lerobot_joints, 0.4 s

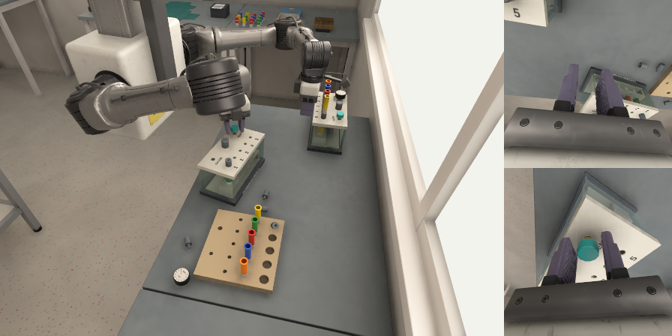R joints 112 7 -108 126 -79 65 167, 303 37 149, 0 0 -100, 81 58 0, 35. L joints 92 32 -82 100 94 -99 -106, 520 120 217, 0 0 -100, 10 -100 0, 26. Torso joints 321. Base. Camera 636 -747 739, -24 70 -67, 94 33 1
{"right_j1.pos": 112.4, "right_j2.pos": 7.0, "right_j3.pos": -108.0, "right_j4.pos": 125.7, "right_j5.pos": -79.5, "right_j6.pos": 65.3, "right_j7.pos": 167.0, "right_grip.pos": 37, "left_j1.pos": 92.3, "left_j2.pos": 32.2, "left_j3.pos": -81.7, "left_j4.pos": 100.1, "left_j5.pos": 93.7, "left_j6.pos": -98.9, "left_j7.pos": -106.0, "left_grip.pos": 27, "t1.pos": 321.2, "forward.pos": 0.0, "left.pos": 0.0, "turn_left.pos": 0.0}

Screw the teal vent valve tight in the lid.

{"right_j1.pos": 109.5, "right_j2.pos": 7.8, "right_j3.pos": -105.7, "right_j4.pos": 125.6, "right_j5.pos": -80.9, "right_j6.pos": 68.6, "right_j7.pos": 130.8, "right_grip.pos": 37, "left_j1.pos": 92.3, "left_j2.pos": 32.2, "left_j3.pos": -81.7, "left_j4.pos": 100.1, "left_j5.pos": 93.7, "left_j6.pos": -98.9, "left_j7.pos": -106.0, "left_grip.pos": 27, "t1.pos": 321.2, "forward.pos": 0.0, "left.pos": 0.2, "turn_left.pos": 0.0}
